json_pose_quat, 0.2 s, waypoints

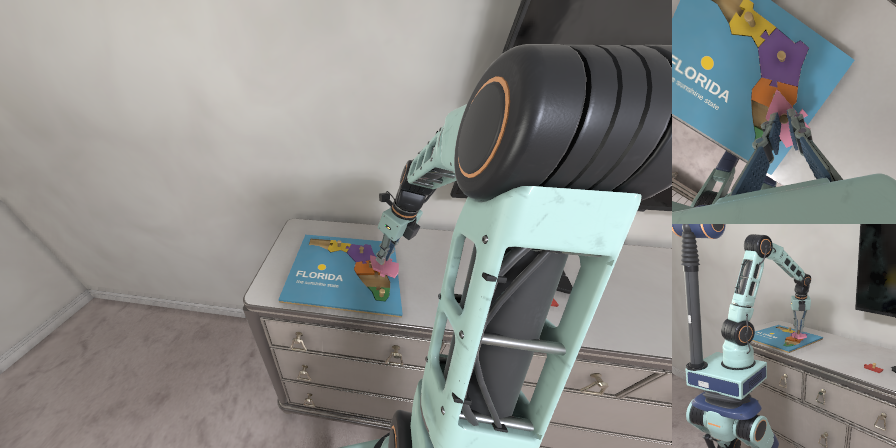R 484 -101 90, 18 10 -98, 52 -85 1, 15. Base. Camera 7 121 563, 81 -13 -57, -15 -99 0
{"arm": {"position": [0.484, -0.101, 0.090], "rotation": [0.023, -0.957, -0.270, -0.099], "gripper": 0.015}, "base": [0.000, 0.000, 0.000]}

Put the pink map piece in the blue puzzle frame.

{"arm": {"position": [0.469, -0.076, 0.090], "rotation": [0.041, -0.904, -0.416, -0.093], "gripper": 0.000}}
